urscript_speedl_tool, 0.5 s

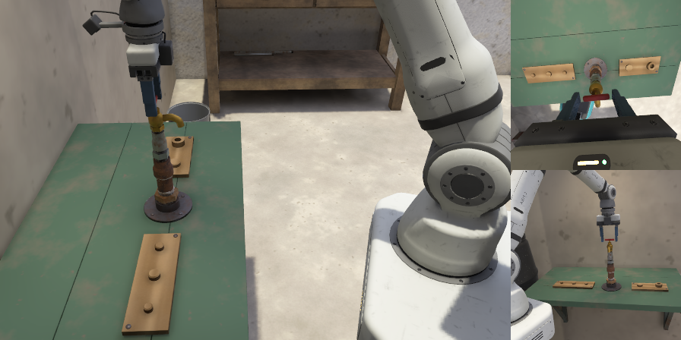R -191 383 759, 0 100 1, -5 -1 100, 60. Base. Camera 647, 0 58 81, 100 -1 0

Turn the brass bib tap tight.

speedl(in_tool([-0.017, -0.009, -0.089, 0.00, 0.00, 0.00]), a=5)
rq_move(117)
set_base([0.000, 0.000, 0.000])
